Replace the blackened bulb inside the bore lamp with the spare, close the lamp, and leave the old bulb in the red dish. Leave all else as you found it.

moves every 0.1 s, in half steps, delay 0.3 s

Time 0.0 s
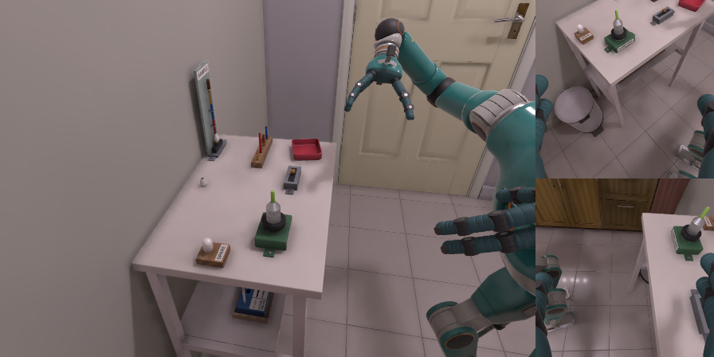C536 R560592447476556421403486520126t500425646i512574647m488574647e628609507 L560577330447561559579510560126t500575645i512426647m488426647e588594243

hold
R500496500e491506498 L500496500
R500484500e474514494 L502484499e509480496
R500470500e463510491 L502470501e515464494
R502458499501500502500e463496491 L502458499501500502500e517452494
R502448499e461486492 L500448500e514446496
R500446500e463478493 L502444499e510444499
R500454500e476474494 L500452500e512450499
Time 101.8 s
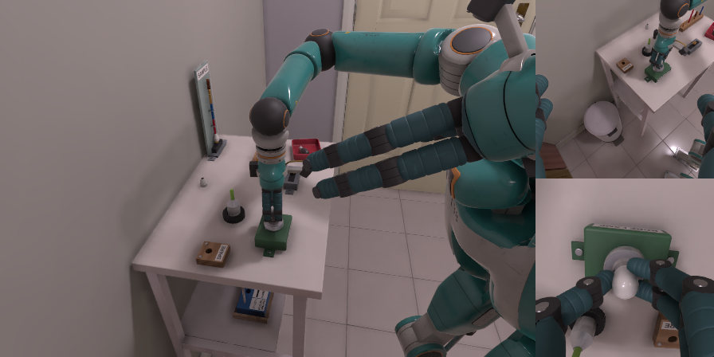C536 R493630397500600500497500400011t500483645i512510646m488513646e526562464 L521544316447561559579510560126t500575645i512426647m488426647e565558227

Rt500514494i500492496m500489496
R498500501500498500500t500506498i500496499m500495499
R498498499t500499500i500501500m500501500
R498496499500490500500t500498500i500502500m500502500
R498496499500452500500t500497500i500503500m500503500
R498496499500414500500t500497500i500503500m500504500
R500498500500396500500t500495500i500508500m500506500
R502500501500398500500t500504500i500501500m500496500
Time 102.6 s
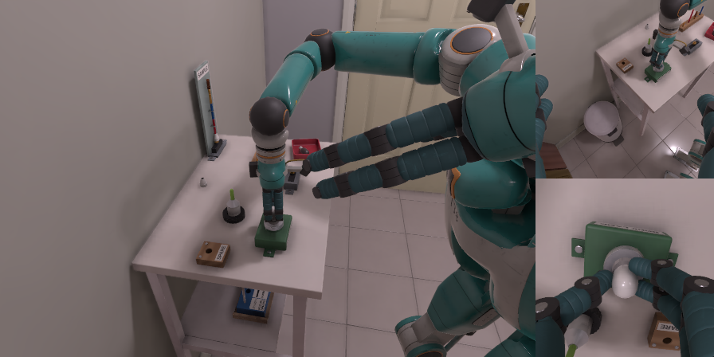C536 R493630397500600500505500400016t500481645i512513646m488515646e526562464 L521545316447561559579510560126t500575645i512426647m488426647e565558227

R501502502500436500500t500505500i500501500m500496500
R500502500t500505500i500501500
Rm500495500
Rt500504498i500498499m500497499
Rt500511496i500492498m500493497
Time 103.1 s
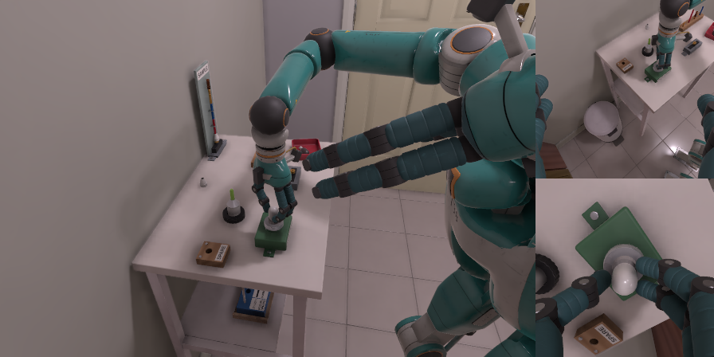C536 R493630397500600500572500430017t500482646i512517646m488515646e526561464 L521544316447561559579510560126t500575645i512426647m488426647e565558227

R500500500500502500500t500515494i500488497m500490496
Rt500515494i500490497m500490496
R502500499500504500500t500515494m500489496e500492500
R502500499500516500500t500513494i500494497m500491496
R502500499500530500500t500515494i500492497m500489496
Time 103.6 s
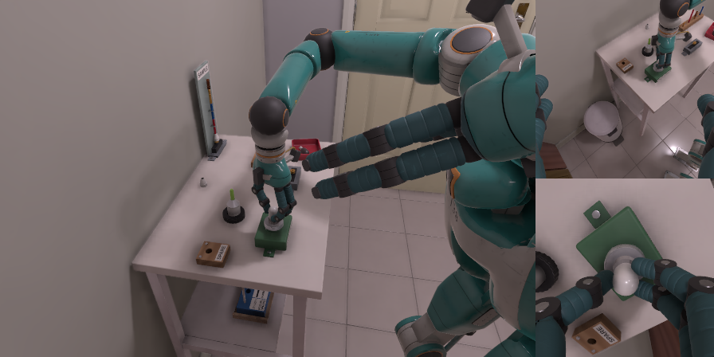C536 R493630397500600500571500430013t500484645i512514645m488513646e526561463 L521545316447561559579510560126t500575645i512426647m488426647e565558227

R502500499500536500500t500517493i500491497m500488495
R502498499500538500500t500518492i500489496m500487495
R502498499500538500500
R501500498500536500500
R501500498500524500500i500491496m500486494
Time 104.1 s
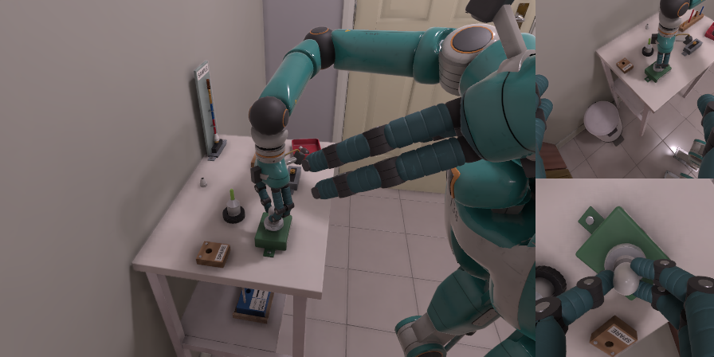C536 R493630398500600500554501416012t500484645i512513645m488512646e526561463 L521545316447561559579510560126t500575645i512426647m488426647e565558227

hold
hold
Rt500514494i500495498m500489496
R499498498498500501500t500505498i500498499m500496499
Rt500499500i500501500m500501500
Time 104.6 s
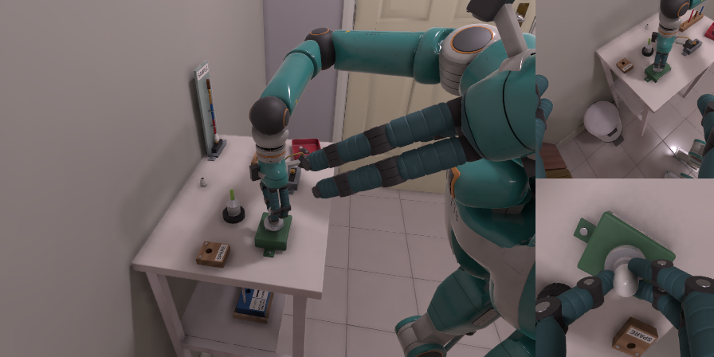C536 R493630398500600500536500407011t500484645i512511645m488513646e526561464 L521544316447561559579510560126t500575645i512426647m488426647e565558227

R499498496500498500500t500498500i500502500m500502500
R499494498500490500500t500497500i500504500m500503500
R498488499500478500500t500497500i500504500m500504500
R498480501500460500500t500488500i500515501m500513500
R500474500500444500500t500484500i500517501m500516500
R501466502500426500500t500489500
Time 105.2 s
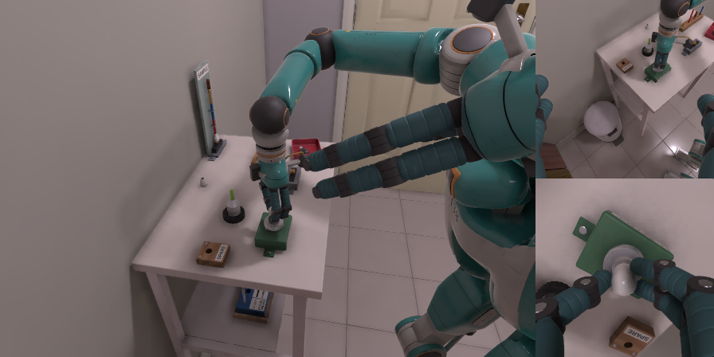C536 R493629397500600500542500409018t500480645i512514645m488516646e526560464 L521545316447561559579510560126t500575645i512426647m488426647e565558227

R497462503500412500500
R489468507499406498500e500478500
R480478511499404498500e501482502
R470488520500404500500
R461498527500404500500
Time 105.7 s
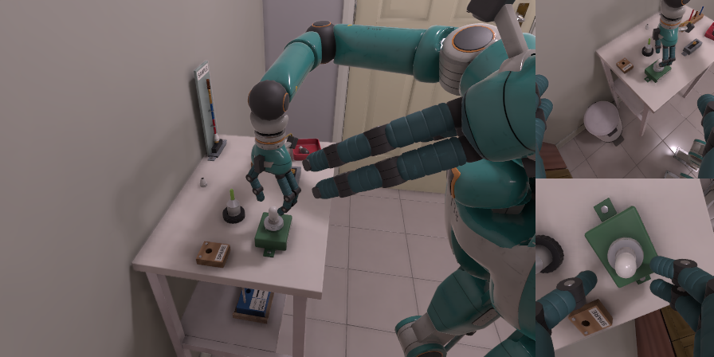C536 R492620398500600500589500454048t500466646i512531646m488532646e526556464 L521544316447561559579510560126t500575645i512426647m488426647e565558227

R456500528500406500500
R458502528500404500500
R458502528500404500500
R458502528498404501500
R458502528498406501500
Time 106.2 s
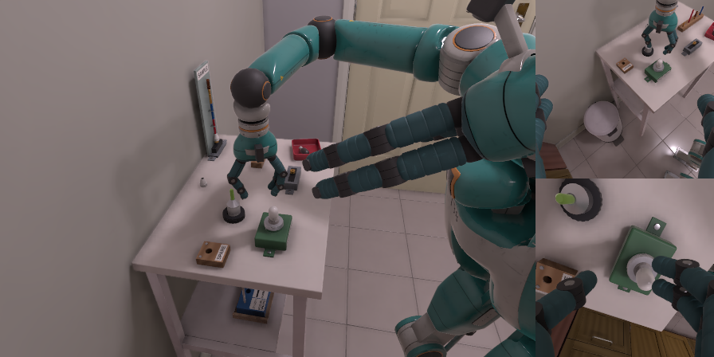C536 R483618404500600500591500541049t500466646i512532646m488532646e526555464 L521544316447561559579510560126t500575645i512426647m488426647e565558227

R460502527500408500500
R463502524501418502500
R468502521501430502500
R475502517500442500500e497494495
R481500513500454500500
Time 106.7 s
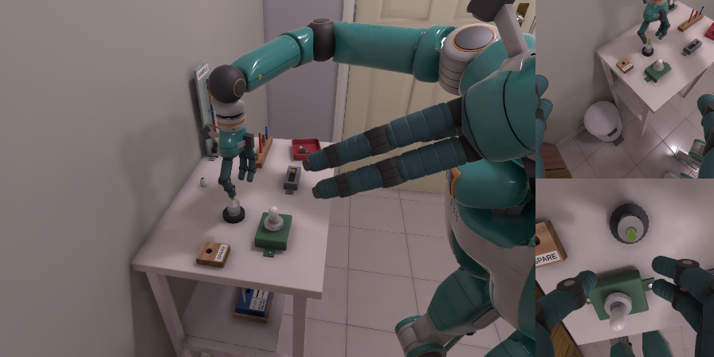C536 R472619412501600500527500596049t500466646i512532646m488532646e525556463 L521544316447561559579510560126t500575645i512426647m488426647e565558227

R487498507500474500500
hold
hold
hold
R504512501501486502500t500502500i500499500m500499500
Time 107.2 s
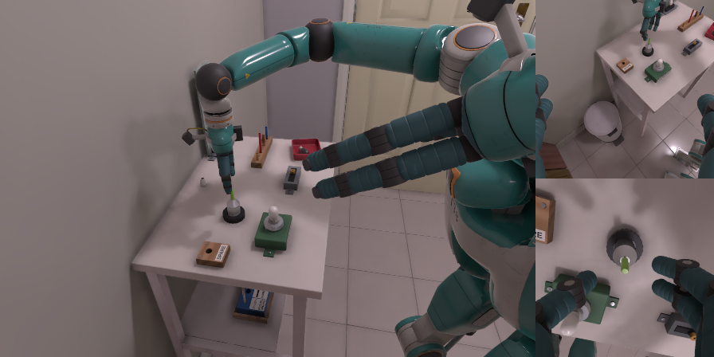C536 R467619415500600500487500599049t500466646i512532646m488532646e524556462 L521544316447561559579510560126t500575645i512426647m488426647e565558227

R509524502501470502500t500509498i500494499m500494499
R510534499500456500500t500503499i500498500m500498500
R508540498499444498500t500510498i500492499m500492499
R504544499499434498500t500498501i500501501m500500501
R500544500498428501500
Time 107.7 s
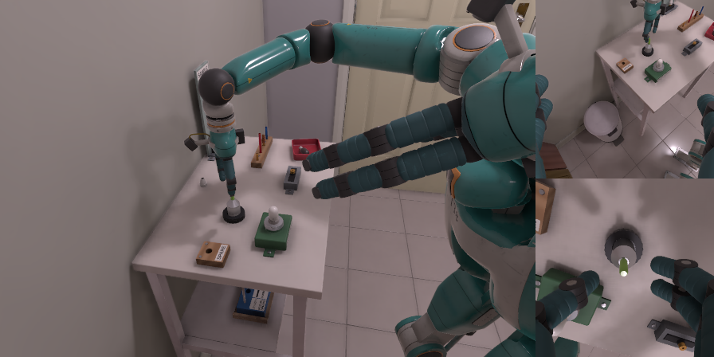C536 R468623415500600500467499594040t500472644i512528646m488529646e525557463 L521544316447561559579510560126t500575645i512426647m488426647e565558227

R500542500498432501500
R500536500500442500500
R500530500500454500500
R500524500500462500500
R500516500500472500500
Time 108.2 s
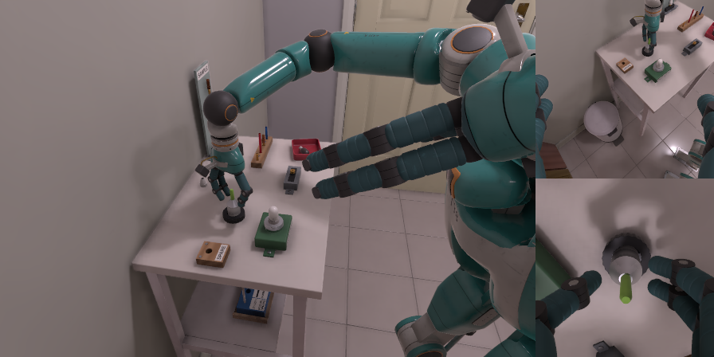C536 R468635415500600500418500558042t500470645i512529647m488529647e525563462 L521544316447561559579510560126t500575645i512426647m488426647e565558227

R500510500500482500500
hold
hold
R500500500
hold
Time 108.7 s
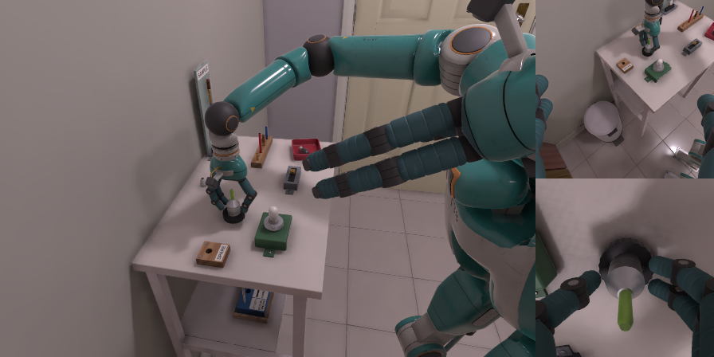C536 R468639415500600500407500538042t500470645i512529647m488529647e524565461 L521544316447561559579510560126t500575645i512426647m488426647e565558227

Rt500504500i500496500m500497500
R502500499t500505499i500496499m500495499
R502502499t500503500i500497500m500496500
Rt500504500i500495500m500495500
Rt500504500m500495500
Rt500504500i500496500m500495500
Rt500504500i500495500m500495500
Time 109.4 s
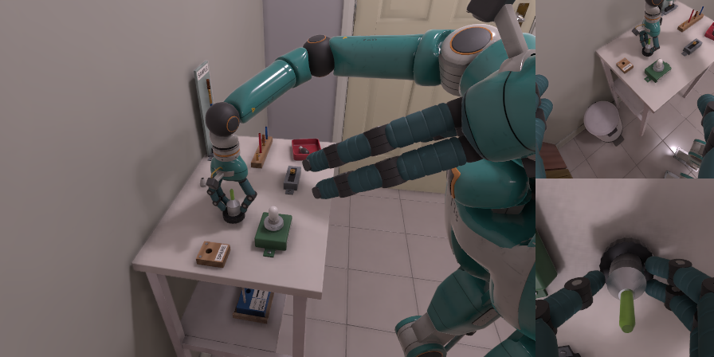C536 R468639415500600500408500538034t500474645i512525646m488524647e525565462 L521544316447561559579510560126t500575645i512426647m488426647e565558227

Rt500499500m500499500
Ri500499500
Rt500508498i500495499m500493498
Rt500517495i500490497m500488496
Rt500517494m500488496
Ri500489496m500488496
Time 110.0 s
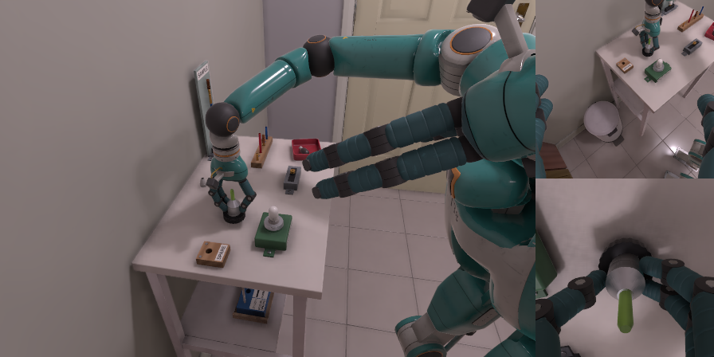C536 R468639415500600500408500538028t500476645i512521647m488521647e525565462 L521544316447561559579510560126t500575645i512426647m488426647e565558227

Ri500488496m500487496
Rt500515495
Ri500487496m500486496
Rt500516494m500486495
R500498500i500487495
R500490500t500517493i500487495m500486495
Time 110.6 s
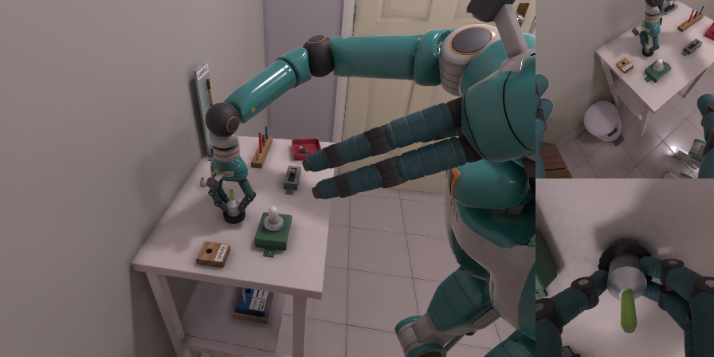C536 R468639415500600500408500538024t500479645i512520647m488519647e525565462 L521544316447561559579510560126t500575645i512426647m488426647e565558227

R500478500i500486495
R500460500t500518493m500485495
R500444500
R499422502t500519493
R502408499500496500500
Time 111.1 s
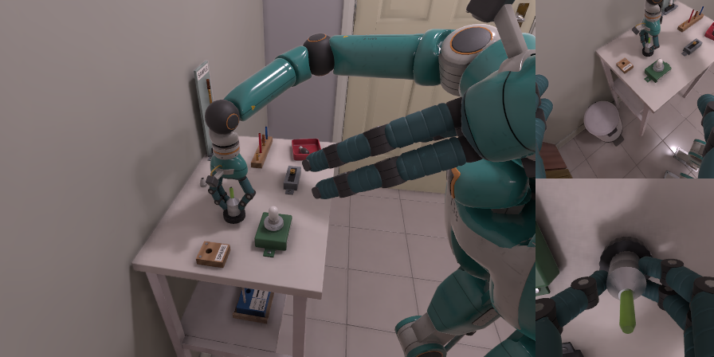C536 R468636415500600500408500538023t500479645i512520646m488519647e525562462 L521544316447561559579510560126t500575645i512426647m488426647e565558227

R513410488500476500500t500521492i500484494m500483494
R531428477499452498500
R547458467499428498500
R560486460499412498500e503486503
R563500455500406500500
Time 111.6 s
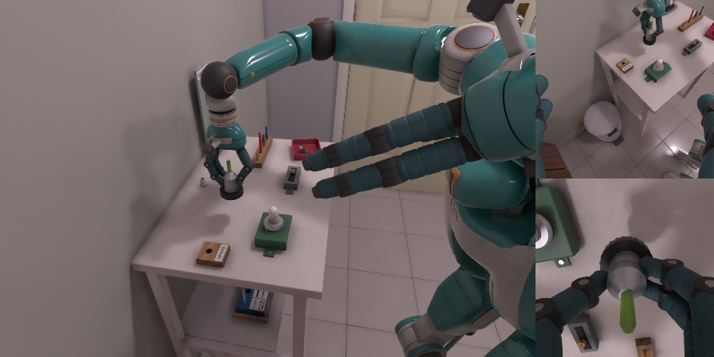C536 R470616414499600500405499531023t500479645i512520646m488519647e526554464 L521544316447561559579510560126t500575645i512426647m488426647e565558227

R561500455500408500500
R554500461499418498500
R545504468499430498500
R533516477499448498500
R523526484499466498500
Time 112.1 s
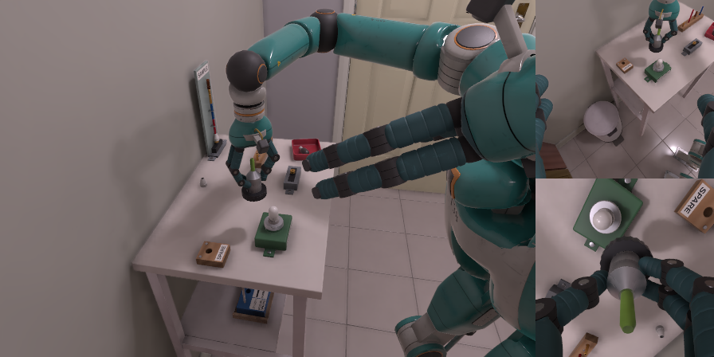C536 R486611402499600500415500447023t500479645i512520646m488519647e526551465 L521544316447561559579510560126t500575645i512426647m488426647e565558227

R513526493498484499500
R504520499
R500512500
hold
hold
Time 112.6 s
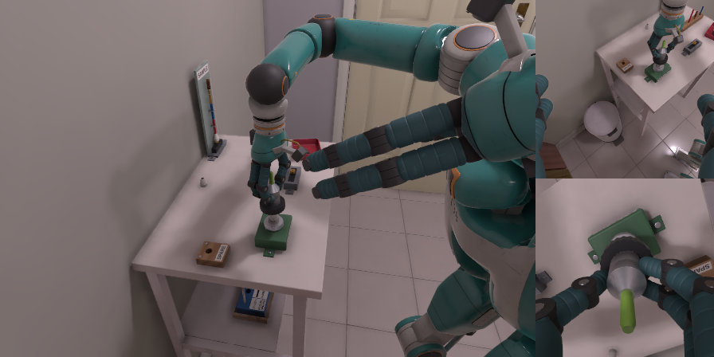C536 R493616397500600500439500421023t500479645i512520646m488519647e526554465 L521545316447561559579510560126t500575645i512426647m488426647e565558227

hold
R499506502500490500500
R499514504500482500500
R499522504500488500500
R501526502
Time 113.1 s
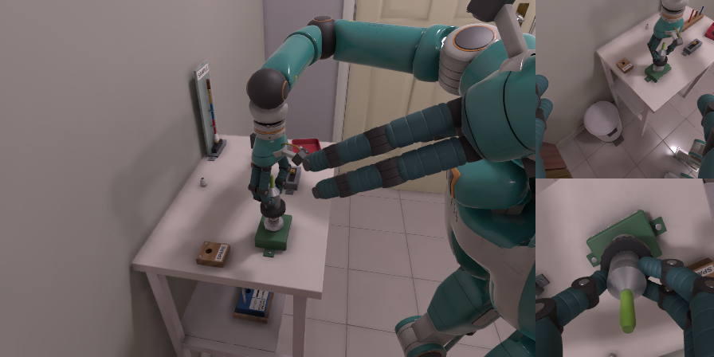C536 R493617397500600499441500419023t500479645i512520646m488519647e526555464 L521544316447561559579510560126t500575645i512426647m488426647e565558227

R500528500
R500526500
R500520500
R502516499
R500512500
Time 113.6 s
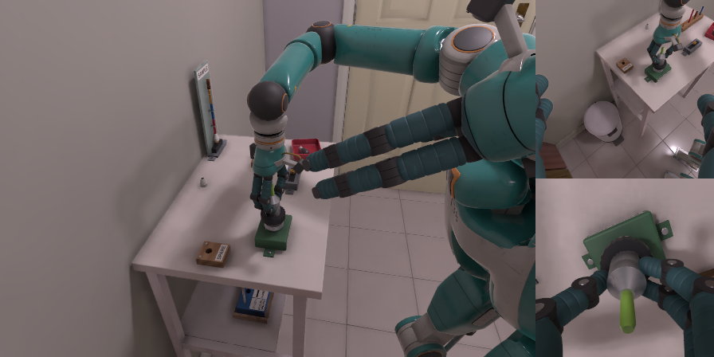C536 R493624398500600500446500416023t500479645i512520646m488519647e526558464 L521545316447561559579510560126t500575645i512426647m488426647e565558227

R500508500
R499506498
R500506500
R500504500
hold
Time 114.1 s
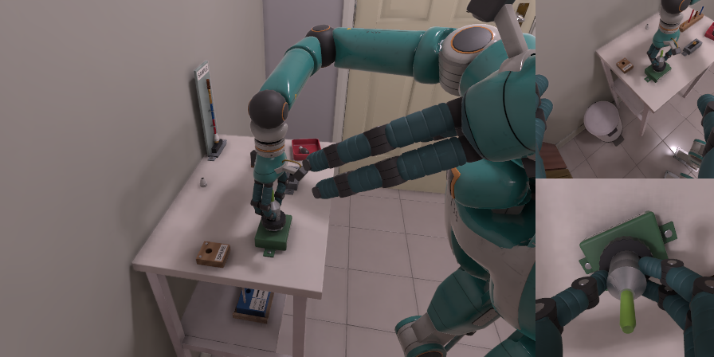C536 R493627398500600500446500416023t500479645i512520646m488519647e526560464 L521544316447561559579510560126t500575645i512426647m488426647e565558227

hold
Rt500511496i500492497m500491497
Rt500501500i500499500m500499500
Rt500498500i500501500m500501500
Rt500497500i500503500m500503500
Rt500497500i500504500m500504500
Rt500493500i500508500m500509500
Rt500485500i500515500m500516500
Rt500484500i500516500m500517500
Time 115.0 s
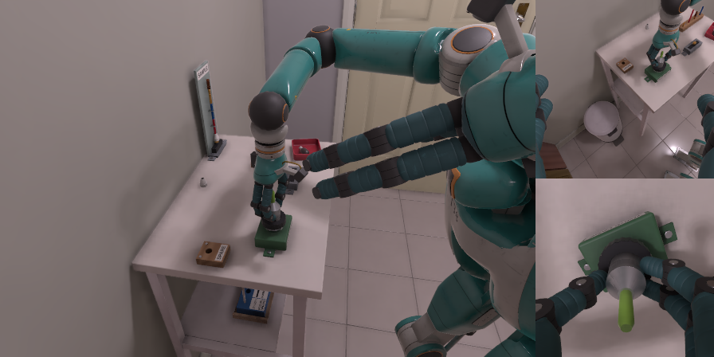C536 R493628398500600500446500416028t500477645i512522647m488521647e526560464 L521545316447561559579510560126t500575645i512426647m488426647e565558227

Rm500512500
hold
hold
hold
R500506500
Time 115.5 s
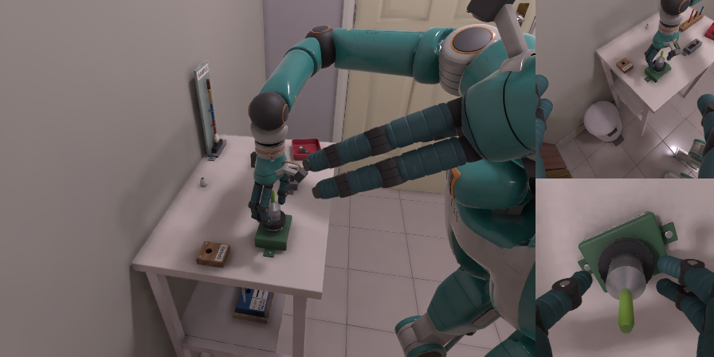C536 R493628398500600500446500416062t500460646i512539647m488539647e526560464 L521544316447561559579510560126t500575645i512426647m488426647e565558227

R499516498
R501524498
R501526498
R499520498
hold
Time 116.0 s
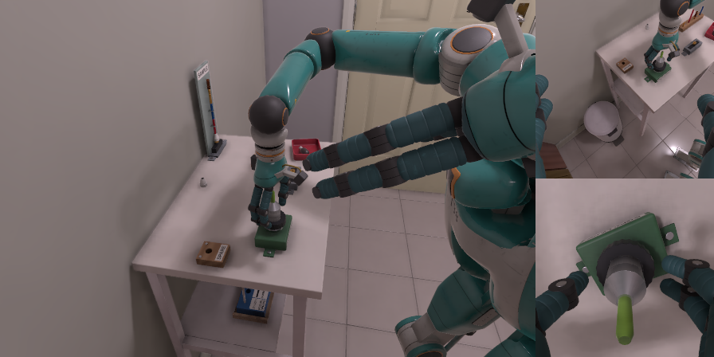C536 R493631398500600500446500416065t500459646i512540647m488540647e526562464 L521544316447561559579510560126t500575645i512426647m488426647e565558227

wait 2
Rt500505500i500495500m500495500
hold
Rt500505500i500495500m500495500
Rt500505500i500495500m500495500
Rt500505500i500495500m500495500
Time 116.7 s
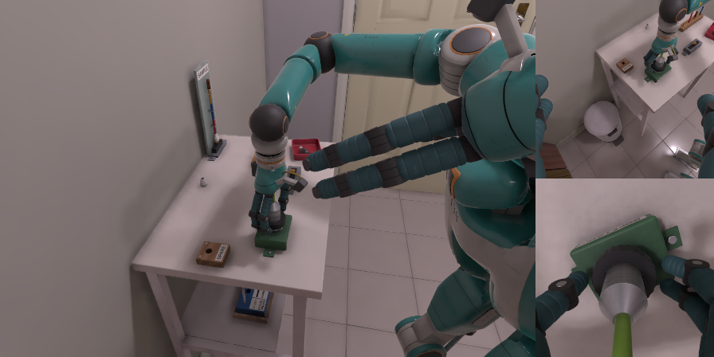C536 R493633397500600500446500416061t500460646i512539647m488538647e526563463 L521544316447561559579510560126t500575645i512426647m488426647e565558227

Rt500500499i500495500m500495500
Rt500499500i500495500m500499500
Rt500505499i500497499m500496499
Rt500512498i500494499m500493498
Rt500517497i500492498m500490498
Rt500515497i500491498
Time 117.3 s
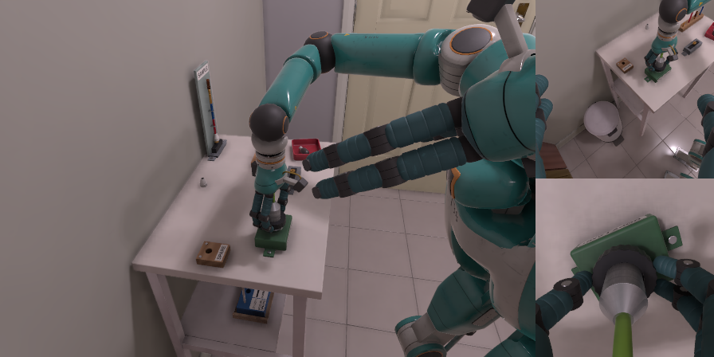C536 R493633397500600500446500416053t500463645i512532647m488533647e526563463 L521544316447561559579510560126t500575645i512426647m488426647e565558227

Rt500515497i500490498m500489498
Rt500514497
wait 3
R500500500502526501500e498494499
R500500500502574501500
R500500500500608500500
R500500500500618500500
R500500500500618500500
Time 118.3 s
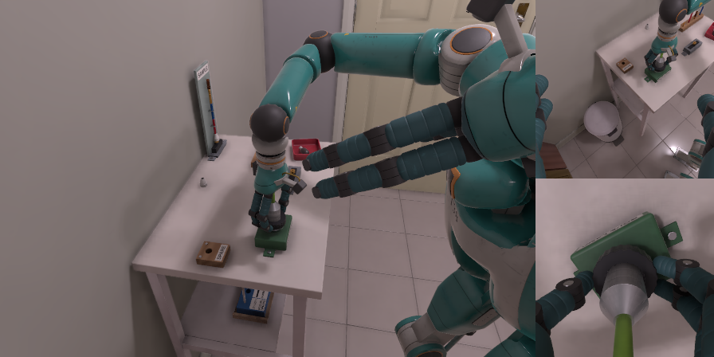C536 R493634397500600501426500433050t500466645i512532646m488532647e525563463 L521545316447561559579510560126t500575645i512426647m488426647e565558227

R500500500500618500500
R500500500500620500500
R500500500502620499500e499502498
R500500500502620499500
R500500500501618502500
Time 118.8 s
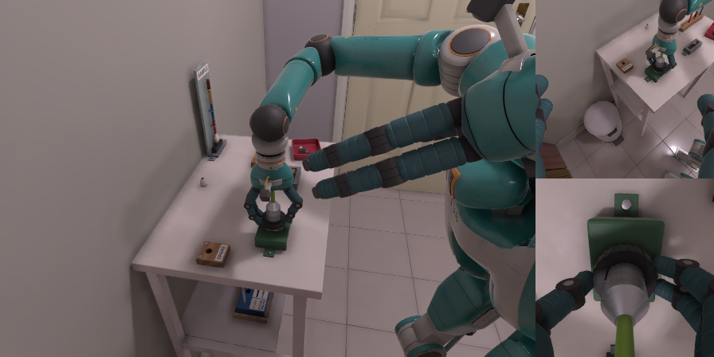C536 R493634397500600500407500537050t500466645i512532646m488532647e526565464 L521544316447561559579510560126t500575645i512426647m488426647e565558227

R500500500501618502500
R500500500500620500500
R500500500500620500500
R500500500502618499500e499504498
R500500500502618499500
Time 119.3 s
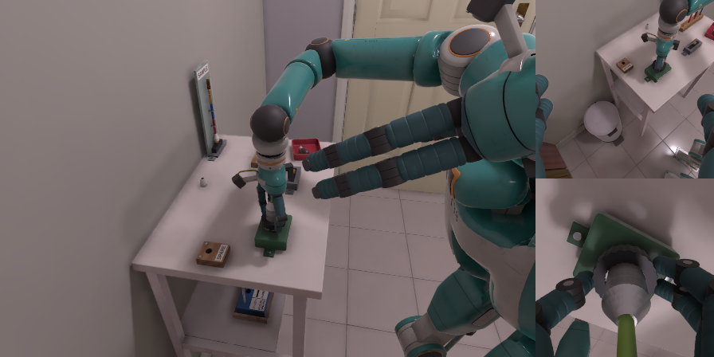C536 R493634397500600500493500600049t500466645i512532646m488532647e527567464 L521545316447561559579510560126t500575645i512426647m488426647e565558227

R500500500500620500500
R500500500501620502500
R499500498502620499500
R499500498500618500500
R500500500500618500500
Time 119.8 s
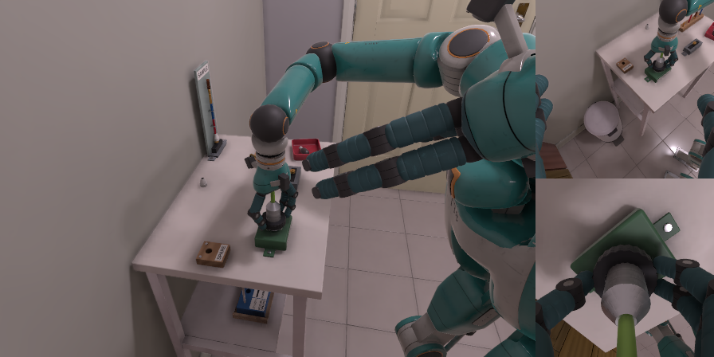C536 R493634398500600500581500559049t500466645i512532646m488532647e527569464 L521544316447561559579510560126t500575645i512426647m488426647e565558227

R499500498500620500500e500506500
R499500498502620499500
R499498498500618500500
R499500498501618502500
R499500498500620500500
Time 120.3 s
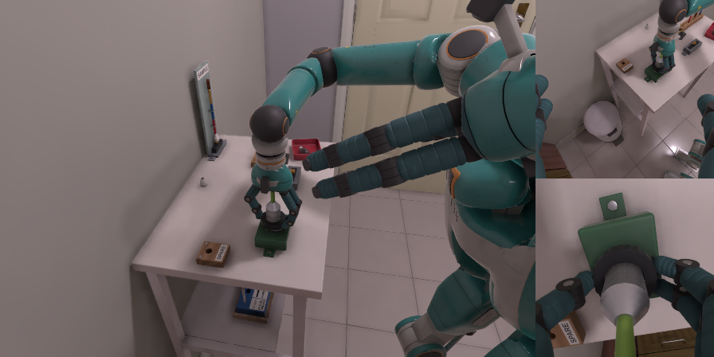C536 R493634398500600500582500443049t500466645i512532646m488532647e527572463 L521545316447561559579510560126t500575645i512426647m488426647e565558227

R499498498500620500500
R499498498500592500500
R499500498500544500500
R499500498500512500500
hold
